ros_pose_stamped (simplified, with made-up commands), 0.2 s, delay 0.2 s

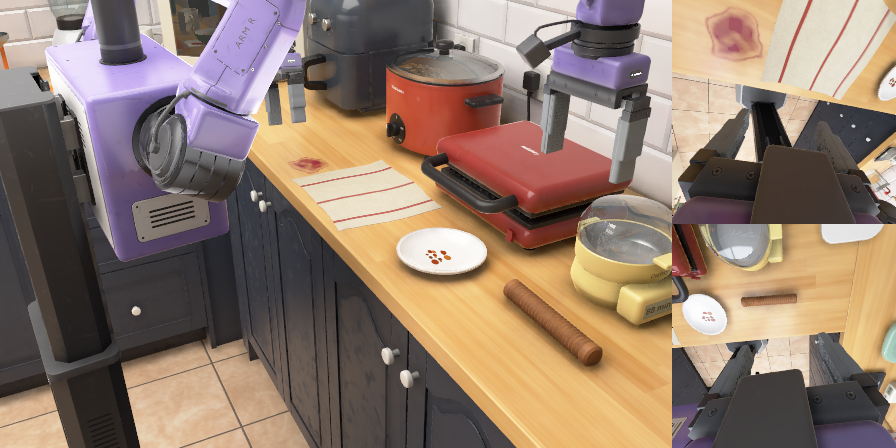R 445 -534 289, 0 0 -100, 0 -100 0, 94. L 383 164 144, -10 -32 -94, 7 -95 32, 94. Base. Camera -163 -1042 606, 42 78 -47, 87 -49 -3
right_pose: {position: {x: 0.4450, y: -0.5344, z: 0.2893}, orientation: {x: 1.000, y: 0.000, z: 0.000, w: 0.000}}
right_gripper: {position: 0.0940}
left_pose: {position: {x: 0.3827, y: 0.1636, z: 0.1440}, orientation: {x: 0.985, y: 0.026, z: -0.055, w: 0.163}}
left_gripper: {position: 0.0940}
base: {forward: 0.0000, left: 0.0000, turn_left: 0.000}

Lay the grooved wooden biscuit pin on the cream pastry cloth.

right_pose: {position: {x: 0.4449, y: -0.5346, z: 0.2892}, orientation: {x: 1.000, y: 0.000, z: 0.000, w: 0.000}}
left_pose: {position: {x: 0.4069, y: 0.2296, z: 0.1379}, orientation: {x: 0.999, y: 0.033, z: -0.008, w: 0.014}}
